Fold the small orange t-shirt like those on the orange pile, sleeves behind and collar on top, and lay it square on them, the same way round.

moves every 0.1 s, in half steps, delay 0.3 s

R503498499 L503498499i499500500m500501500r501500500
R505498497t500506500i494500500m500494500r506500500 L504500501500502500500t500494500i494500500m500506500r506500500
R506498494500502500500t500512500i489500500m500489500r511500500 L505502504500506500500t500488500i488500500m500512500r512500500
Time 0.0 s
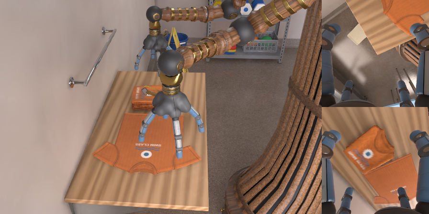C535 R487713650500600500520500402195t500390679i609500679m500609679r391500679e588647677 L504691476500600500480500598195t500610679i610500679m500390679r390500679e577627551

R507498490500504500500t500511500i489500500m500489500r511500500 L508504507500508500500t500489500i489500500m500511500r512500500
R509498486500506500500t500508500i489500500m500489500r511500500 L510504509500510500500t500492500i489500500m500511500r511500500
R511500485500508500500t500505500i489500500m500489500r511500500 L509506511500514500500t500494500i489500500m500511500r511500500
R514500483502508501500t500505500i489500500m500489500r511500500 L510508514500516500500t500495500i489500500m500511500r511500500
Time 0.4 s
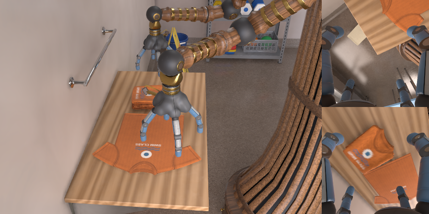C535 R488713649500600500518500402175t500403679i597500679m500597679r403500679e589648677 L505692478500600500485500599175t500597679i597500679m500403679r404500679e578628551

R515500480502508501500t500506500i489500500m500489500r511500500 L513512519502518501500t500494500i489500500m500511500r511500500
R514500475500510500500t500507500i489500500m500489500r511500500 L514514521502522501500t500493500i489500500m500511500r511500500
R517502474500512500500t500508500i489500500m500489500r511500500 L514514521500524500500t500492500i489500500m500511500r511500500
R517504472500514500500t500509500i489500500m500489500r511500500 L514516523500526500500t500491500i489500500m500511500r512500500
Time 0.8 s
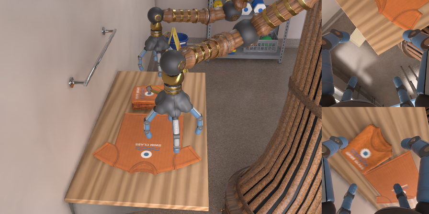C535 R490713646500600500512500401156t500409679i585500679m500585679r415500679e591650674 L506694481500600500496500600156t500591679i585500679m500415679r416500679e582631553

R518506470500514500500t500509500i489500500m500489500r511500500 L515518526500528500500t500491500i488500500m500512500r512500500
R518508470500514500500t500509500i488500500m500488500r512500500 L517520526500530500500t500491500i488500500m500512500r512500500
R520508471500514500500t500509500i488500500m500488500r512500500 L517522526502532501500t500491500i488500500m500512500r512500500
R520508471500516500500t500509500i488500500m500488500r512500500 L516522528502532501500t500491500i488500500m500512500r512500500
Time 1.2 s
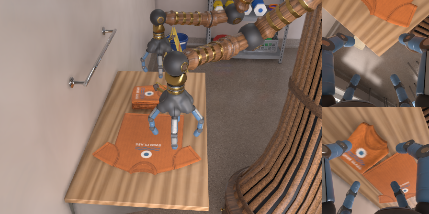C535 R493715639500600500501500400128t500422679i570500679m500570679r430500679e593652670 L509698487500600499519501598127t500578679i569500679m500431679r432500679e588636554

R520510471500516500500t500511500i487500500m500487500r513500500 L516522528500530500500t500489500i488500500m500512500r512500500
R518512470500514500500t500512500i487500500m500487500r513500500 L517524526500530500500t500488500i487500500m500513500r513500500e525516501
R517512472500514500500t500512500i487500500m500487500r513500500 L517524526502532501500t500488500i487500500m500513500r513500500
R517512474502516501500t500513500i487500500m500487500r513500500 L515524526502532501500t500487500i487500500m500513500r513500500
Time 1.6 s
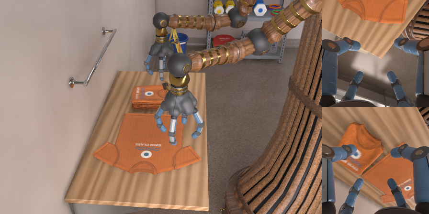C535 R497717634500600500490500400104t500433679i556500679m500556679r443500679e596656664 L512702493500600499539501592104t500567679i556500679m500444679r445500679e596641554

R519512472502516501500t500513499i487500499m500487499r513500499 L516524522500530500500t500487500i487500500m500513500r513500500
R519512472500514500500t500513499i494500499m500494499r506500499 L516526524500530500500t500487500i494500500m500506500r506500500
R517514474500514500500t500513500i494500500m500494500r506500500 L516526524502532501500t500487499i495500499m500505499r505500499
R516514476500516500500t500511500i497500500m500497500r503500500 L514526523502532501500t500498499i496500499m500504499r504500499
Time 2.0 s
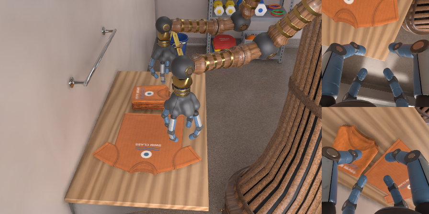C535 R500720627500600500478500403067t500452679i539500679m500539679r461500679e600659658 L515709499500600499562501578067t500548679i538500679m500461679r462500679e604646554

R516516476500516500500t500502499i493500498m500493498r507500498 L514526521500530500500t500494497i486500495m500514495r513500495
R516516476502516501500t500509496i483500493m500483493r517500493 L514526521500530500500t500497500i499500500m500501500r501500500
R516516476500516500500t500502499i498500499m500498499r502500499 L514528523503532499500t500497501r497500501
R516516476500514500500t500507499i495500498m500495498r505500498 L514528521503532499500t500499501
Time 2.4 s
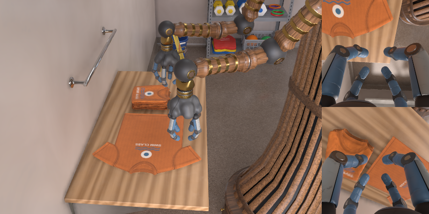C535 R503724622500600500466500406050t500462678i532500678m500532678r468500678e603661653 L518715505500600499579501562049t500539677i529500677m500471677r471500677e611650551

R515516478500514500500t500509497i490500496m500490496r510500496e509504486 L515528519500530500500i498500499m500502499r502500499e520512490
R515516478502516501500t500496502i506500503m500506503r494500503e509504486 L515528519500530500500t500492497i487500495m500513495r513500495
R515516480501516503500t500494503i511500504m500511504r489500504e509504484 L512528521502530501500t500498501i501500501m500499501r499500501
R515516478500514500500e508504482 L513530519502530501500t500498500i499500500m500501500r501500500
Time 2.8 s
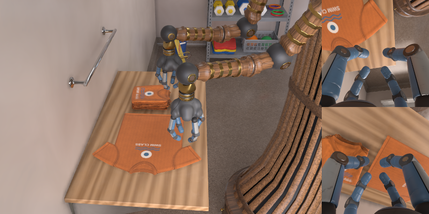C535 R506727618500600500457500410033t500471676i524500674m500524674r476500674e606662648 L520720509500600499590500544051t500537678i534500678m500466678r467500678e617654548

R515518480500514500500r495500502e505504483 L513530519502528501500t500502502i508500503m500492503r492500503
R515520480500512500500i502500501m500502501r498500501 L513530519500524500500
R514520481500512500500 L512530516500522500500i504500501m500496501
R514522481500512500500 L512532516502520501500
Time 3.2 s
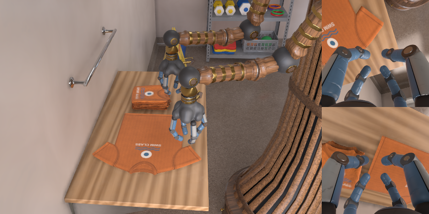C535 R508731613500600500447500415049t500465679i534500678m500534678r466500678e608664643 L522727514500600500598500522045t500534678i531500678m500469678r470500678e622657544

R514526481500512500500 L512532516502520501500
R512526483501512503500 L512534516500522500500
R512528483501512503500 L512534516500522500500
R514530483500512500500 L512536516501522503500
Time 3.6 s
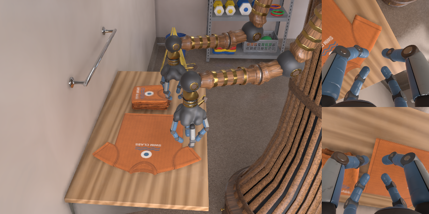C535 R511737610501600500439500421050t500465679i535500679m500535679r465500679e611665639 L524734518500600500600500506050t500535679i534500679m500466679r465500679e626659540

R511528485500512500500 L512536514501520503500
R511528485500510500500 L510534514500520500500
R511528487499510502500 L509532511500520500500e498500499
R510526488499510502500 L507528511502516501500
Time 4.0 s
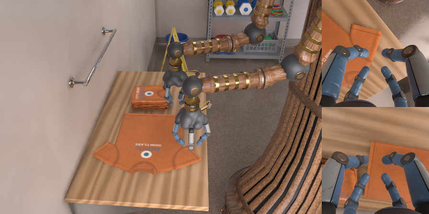C535 R513744606500600500432500427050t500465679i535500679m500535679r465500679e613665635 L526742521500600500599500490050t500535679i534500679m500465679r465500679e629661537

R509522490500508500500 L510524509502514501500
R509518492500506500500 L508522507500514500500
R506516494500506500500 L506520506500512500500
R506514494500506500500 L505516506500510500500
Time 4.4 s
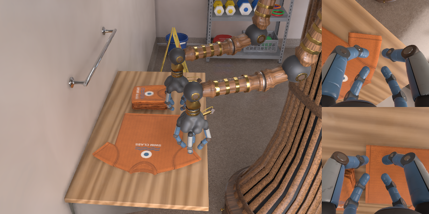C535 R514750603500600500427500432050t500465679i535500679m500535679r465500679e613665633 L527750524500600500597500475050t500535679i535500679m500465679r465500679e630661535

R505512497 L505514504499508502500
R506508495499504502500 L505510504501506503500
R505504497
L503500499
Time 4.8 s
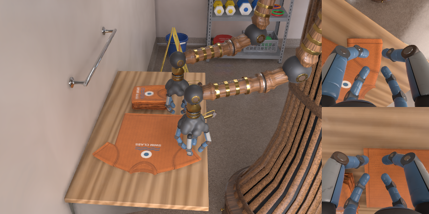C535 R515753603501600500424500435050t500465679i535500679m500535679r465500679e613665633 L528753525500600499595500469050t500535679i535500679m500465679r465500679e630662534

L503500499500500500500
R503498499
hold
hold
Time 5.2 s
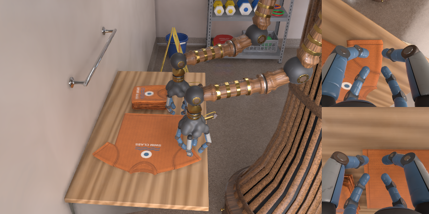C535 R515754602500600500423500436050t500465679i535500679m500535679r465500679e614665632 L528754526500600500595500467050t500535679i535500679m500465679r465500679e630662534

R504498499
R506496500 L505496497
hold
hold
R505498497
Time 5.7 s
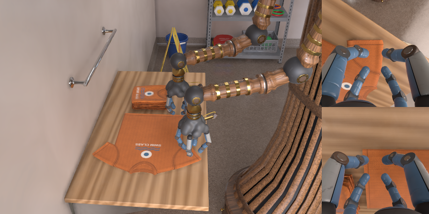C535 R515754602500600500423500436050t500465679i535500679m500535679r465500679e614666632 L528754526500600500595500467050t500535679i535500679m500465679r465500679e631662534

hold
L502500501
R502502501 L501504503
R503506503 L501506504
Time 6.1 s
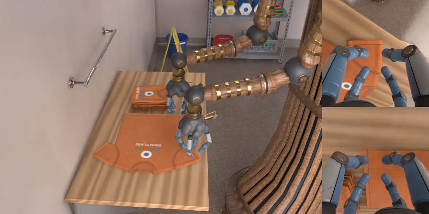C535 R516754602500600500423500436050t500465679i535500679m500535679r465500679e615666631 L528754526500600500595500467050t500535679i535500679m500465679r465500679e631662534

R503508503 L501508504
R503508503 L501508504
R503508503 L501508504
R503508503 L501508504
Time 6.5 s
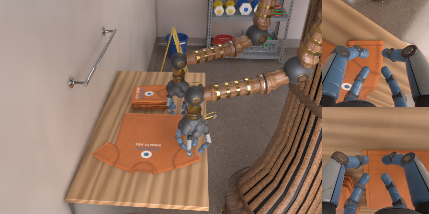C535 R516755603500600500423500436050t500465679i535500679m500535679r465500679e614666632 L528756527500600500595500467050t500535679i535500679m500465679r465500679e630662534

R503508503 L501508504
R503508503 L501508504
R501508503 L501508504
R501508503 L501508503
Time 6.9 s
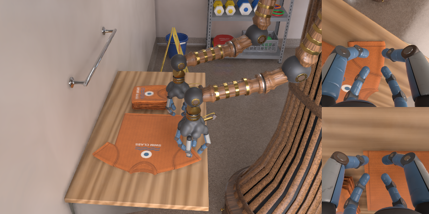C535 R516758603500600500423500436050t500465679i535500679m500535679r465500679e614665632 L528758528500600500595500467050t500535679i535500679m500465679r465500679e629661535

R503508503 L501510503
R504508501 L501510503
R504508501 L501508503
R502508501 L502508501
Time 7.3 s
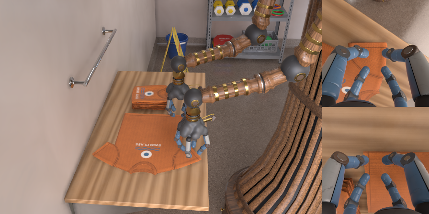C535 R515760604500600500423500436050t500465679i535500679m500535679r465500679e613665633 L527760528500600500595500467050t500535679i535500679m500465679r465500679e628661536

R503510499 L503510499
R504510499 L503510499
R504508499 L503510499
R503508499 L503510499
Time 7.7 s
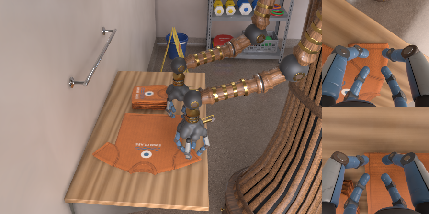C535 R515762604500600500423500436050t500465679i535500679m500535679r465500679e612665634 L527762529500600500595500467050t500535679i535500679m500465679r465500679e627660536

R503508499e483496522 L503508499
R502510501e483496520 L502508501
R501510503 L502510501
R505508497500500500500 L503510499
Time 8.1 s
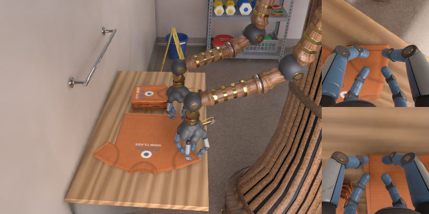C535 R516764604500600500423500436050t500465679i535500679m500535679r465500679e611665636 L527765529500600500595500467050t500535679i535500679m500465679r465500679e626660536

R504508499 L503510499
R503510499 L503508499
R503510499 L503510499
R503498499 L503498499
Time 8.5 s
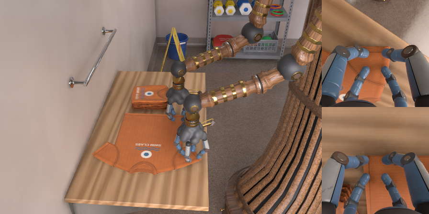C535 R516767604500600500423500436050t500465679i535500679m500535679r465500679e610665637 L527767529500600500595500467050t500535679i534500679m500465679r465500679e625660537

Lt500501500
R502498501
hold
hold
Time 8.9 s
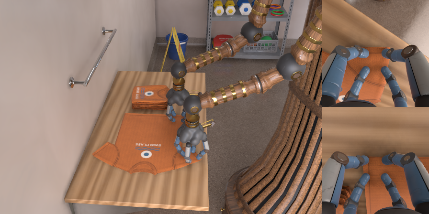C535 R516768604500600500423500436050t500465679i535500679m500534679r466500679e609664637 L527768529500600500595500467049t500534679i534500679m500466679r465500679e624660537

hold
hold
R504500499m500501500 L503500499
R504502499 L503502499
R503504499
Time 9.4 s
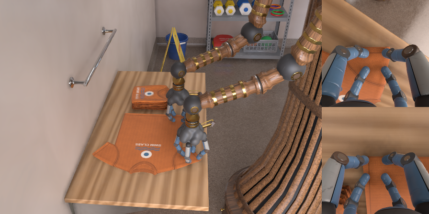C535 R515768604500600500423500436050t500465679i535500679m500534679r466500679e609664637 L527768529500600500595500467050t500535679i534500679m500466679r465500679e625660537

R503504499
Rm500501501 L502502501
R504504501
hold
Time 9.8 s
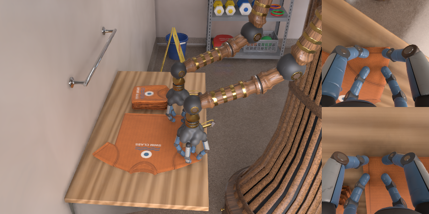C535 R515768604500600500423500436050t500465679i535500679m500534678r466500679e609664637 L527768529500600500595500467049t500535679i534500678m500466679r465500679e624660537

L503502499i501500501
Lm500499501
hold
Rr499501500
Rm500502501
hold
Rt500500501r499500501 Li502500500r499500500
hold
Ri501500501
hold
Rt500503500i499500500m500500501r501500500 Lt500499500i500500501m500501500r501500500
R503504499t500506500i495500500m500496500r505500500 L502502501t500495500i496500500m500505500r504500500
R503502497t500506500m500495500
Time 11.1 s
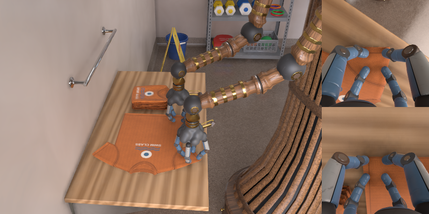C535 R515768604500600500423500436049t500466679i534500679m500535679r466500679e609664637 L527768529500600500595500467049t500534679i535500679m500466679r465500679e624660537

Rt500506500i495500500m500495500r505500500 L501502503t500495500i495500500m500505500r504500500
R503504497t500506500i495500500m500495500r505500500 Lt500496500i496500500m500505500r504500500
R503504497t500506500i495500500m500495500r505500500 L503502503t500496500i496500500m500505500r504500500
R506502495t500505500i495500500m500495500r505500500 Lt500496500i496500500m500505500r504500500
R506502495t500505500i495500500m500495500r505500500 L501504503t500496500i496500500m500505500r504500500
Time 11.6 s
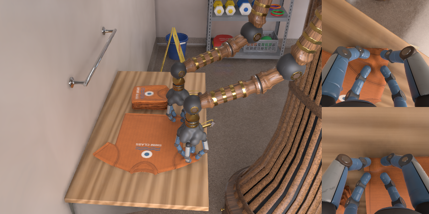C535 R515768604500600500423500436035t500475679i528500679m500529679r472500679e609664638 L527768530500600500595500467037t500528679i530500679m500472679r470500679e624660537

R504504495t500505500i495500500m500495500r505500500 L501504503t500496500i496500500m500505500r504500500
Rt500505500i495500500m500495500r505500500 Lt500496500i496500500m501505500r504500500
R503502497t500505500i495500500m500495500r505500500 L504502501t500496500i496500500m501505500r504500500
R504502495t500505500i495500500m500495500r505500500 L504502501t500496500i496500500m501505500r504500500
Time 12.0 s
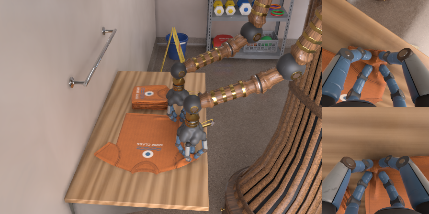C535 R515768603500600500423500436022t500482679i522500679m500523679r478500679e608664638 L527768530500600500595500467025t500522678i525500678m499478679r475500679e624659537

R504504495t500506500i495500500m500495500r506500500 L502504501t500496500i496500500m500505500r504500500
R506504495t500506500i494500500m500495500r506500500 L501504503t500496500i496500500m500505500r504500500
R506504495t500507499i494500499m500494499r507500499 Lt500496500i496500500m500505500r504500500
R504504495t500501499i492500499m500494500r502500499 L504502501t500496500i496499500m501505500r505500500
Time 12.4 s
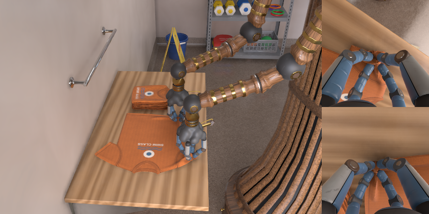C535 R515768602500600500423500436011t500487680i518500680m500518679r482500680e608664638 L526768531499600500595501467014t500517678i520500679m500484679r480500679e624659537

R504504495t500501498i497499498m500493499 L504504501t500496500i495499500m501505500r505500500
Rm501492499 Lt500495500i495500500m501506500r506500500
R506504495m501491498 Lt500495499i494500499m501501499r501500499
Rt500509495i486500493m501488493r513500493 L504506499t500499499i495500499
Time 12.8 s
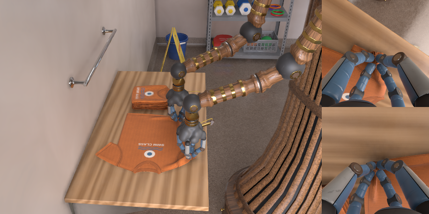C535 R515767602500600500423500436008t500488681i516500681m499515681r483500681e607664638 L526768532499600500595501467007t500514679i517500679m499488679r483500679e624659538

Rt500518489i473500484m501477483r526501484 L504506499t500490494i486500492m501515492r515500492
Rt500526483i463500474m501467473r537501474 L503504499t500481489i474500483m501528483r528500484
R504502499t500526483i462500473m500466473r537500474 Lt500474483i464500473m501538473r538500474
hold
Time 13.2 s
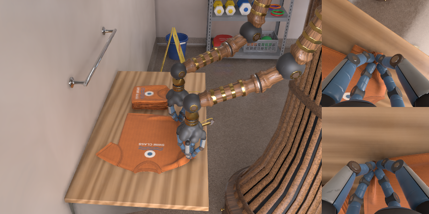C535 R515767601499600500423500436003t500488680i516500680m500511680r483499680e608664638 L526767532500600500595500467006t500513680i515500680m499488679r483500680e624659538

Ri463499474
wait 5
Le490492520
Le487486536
L503502499e483484541
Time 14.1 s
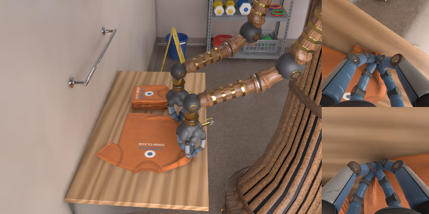C535 R515768602500600500423500436002t500489679i515501679m500511679r484500679e608664638 L526768532500600500595500467002t500512680i514501679m499491679r485501679e624659538

Le481482540
Le479480540
Le479478540
Le477476539
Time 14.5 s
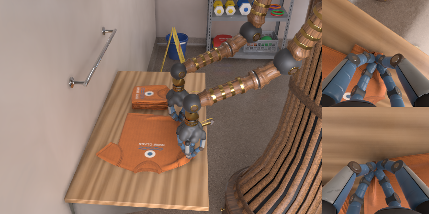C535 R515768602500600500423500436002t500489679i515501679m500511679r484500679e608664638 L526768532500600501595501467002t500512680i514501679m499491679r485501679e622656546

Le473474538
Le472474537
Le470472537
Le468470534
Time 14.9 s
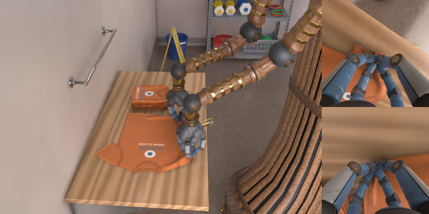C535 R515768602500600500423500436002t500489679i515501679m500511679r484500679e608664638 L526768532499600501595501467002t500512680i514501679m499491679r485501679e618652554

Le466470529
Le464470528
Le462468526
L504502499e464468522
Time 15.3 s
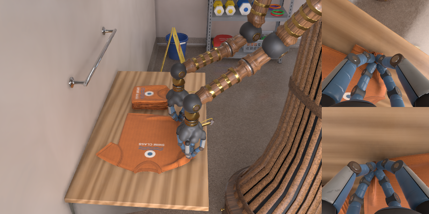C535 R515768602500600500423500436002t500489679i515501679m500511679r484500679e608664638 L526768532499600501594501467002t500512680i514501679m499491679r485501679e612646562

R503500499 L504498499e477478514
R503496497 L503490499
R505492497 L503484497
R505488497 L503478497
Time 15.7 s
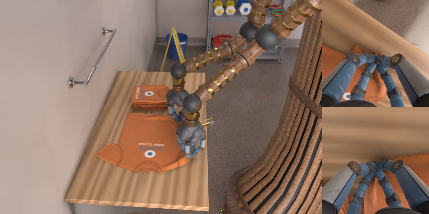C535 R515767602500600500423500436002t500489679i515501680m500511679r484500679e608664638 L526767532499600500595501467002t500512680i514501679m499491679r485501679e607640567

R505484497 L501472496
R503482497 L501468498
R503480497 L499464497
R504476495 L499460497
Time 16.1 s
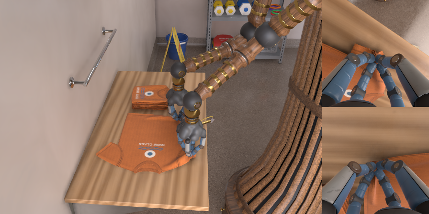C535 R515765601500600500423500436002t500489679i515501680m500511679r484500679e609664637 L526763532499600500595501467002t500512680i514501679m499491679r485501679e608639570

R504472495 L499456497e492484518
R506470494 L499452496499500497500
R506466494 L500448494
R508462494 L498446493
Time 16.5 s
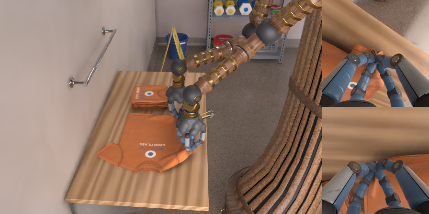C535 R515760600500600500423500436001t500489679i515501679m500510679r484500679e611665635 L525753531499600500595501467002t500512680i514501679m499491679r485501679e609636574

R509460492501500498500 L496444492
R509460490 L498444493
R511460491 L499444491e489480515
R514458490 L497444491e487478515
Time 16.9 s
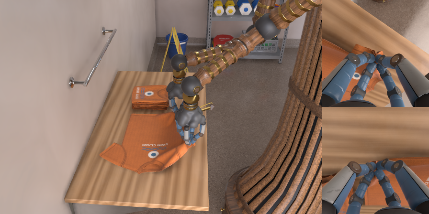C535 R516753599500600500423500436001t500489679i515501679m500510679r484500679e614666631 L525743530500600500595500467002t500512680i514501679m499491679r485501679e609633578

R513456492 L497446491e488482513
R514456490 L499446491e490484512
R514454490 L499446491e490482512
R516454490 L501446490500500500500
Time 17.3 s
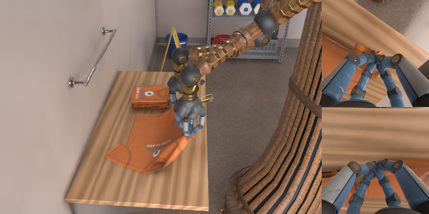C535 R518742597500600500423500436001t500489679i515501679m500510679r484500679e618666626 L524729529500600500595500467002t500512680i514501679m499491679r485501679e608628582

R516454488 L503446490
R516454488 L505444491
R518452489e510498480 L507444490
R521450488e511498478 L508446488
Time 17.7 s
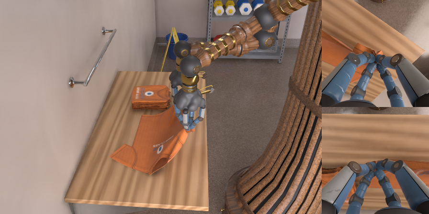C535 R521732595500600500423500436001t500489679i515501679m500510679r484500679e622666620 L523717527500600500595500468002t500512680i514501679m499491679r485501679e607625585

R521448488e508500488 L511446487
R521448488e506500494 L514446488
R523450486e506498494 L516446488
R525450487e506500495 L516446488
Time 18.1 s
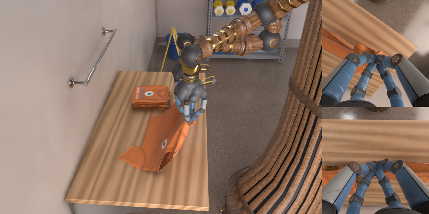C535 R524723593500600500423500436001t500489679i515501679m500510679r484500679e626665614 L525707525500600500595500467002t500512680i514501679m499491679r485501679e607622588

R524448489 L516446488
R525446487 L517448486e489482509
R525448487 L516448488
R524450489e502498492 L516448488
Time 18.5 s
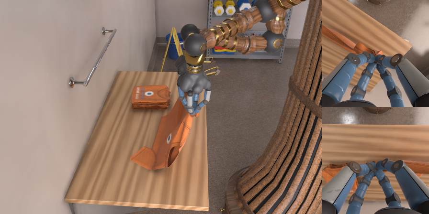C535 R529710590500600500423500436001t500489679i515501679m500510679r484500679e628665611 L528694522500600500595500467002t500512680i514501679m499491679r485501679e607619591

R524454491e511490453 L516450490
R522456490e519476405 L516454490e484472512
R523454488e521464379 L516452488e481466513
R523450488e518458382 L518450489e480458517
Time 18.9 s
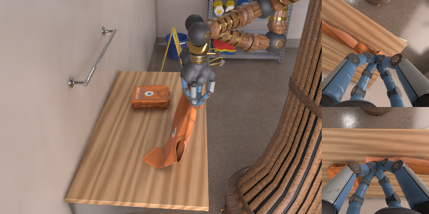C535 R533701589500600500423500436001t500489679i515501679m500510679r484500679e631664605 L531684521500600500595500467002t500512680i514501679m499491679r485500680e606615593

R524448489e514456395 L520450490e477448520
R526450491e512456409 L519450491e480452517
R526452491e510456421 L519450493e486468510
R524454491e509458432 L519452493e486464510
